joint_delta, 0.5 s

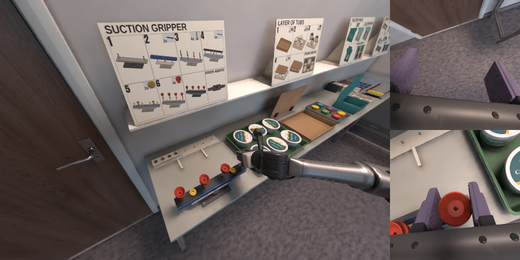R joints 70 80 -79 134 -144 68 75, 475 -378 168, 73 -14 -67, -18 -98 0, 38. L joints 66 122 -40 136 -72 64 0, 293 456 370, 62 -4 -79, -34 -91 -22, 94. Torso joints 329. Base. Head -24 42. Camera 236 -34 635, 68 -30 -67, -41 -91 0

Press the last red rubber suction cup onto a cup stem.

R489500495499485493508489 B500500500 E500500
